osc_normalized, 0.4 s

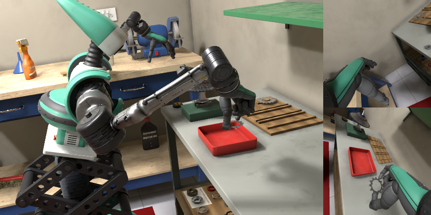R 452 -540 943, 1 0 -100, 72 70 1, 28, tips 16 17 107, 16 77 108, 6 45 64, -10 42 57, -22 41 52. L 452 297 985, 0 -1 -100, -100 0 0, 96, tips 15 12 123, 21 -106 124, 4 -106 125, -13 -107 122, -28 -104 102. Base. Camera 109 -1364 1315, 18 93 -32, 97 -22 -12

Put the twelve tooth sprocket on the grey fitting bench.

[-0.001, -0.005, -0.540, 0.000, 0.000, 0.000, 0.72, 0.000, 0.000, 0.000, 0.000, 0.000, 0.000, 0.000, 0.000, 0.000, 0.000, 0.000, 0.000, 0.000, 0.000, 0.000, 0.000, 0.000, 0.000, 0.000, 0.000, 0.000, -1.00, 0.000, 0.000, 0.000, 0.000, 0.000, 0.000, 0.000, 0.000, 0.000, 0.000, 0.000, 0.000, 0.000, 0.000, 0.000, 0.000, 0.000, 0.000]
